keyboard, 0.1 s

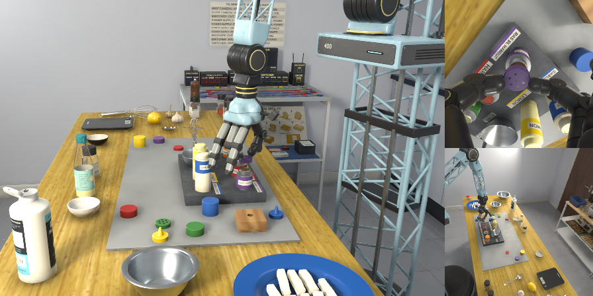R 72 423 1213, 1 100 0, -66 1 -75, 30, tips 0 -30 158, 30 104 172, 0 23 160, -30 104 171. Base. Camera 1455, 1 31 95, 100 -2 0

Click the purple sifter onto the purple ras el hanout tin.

> f3 x14
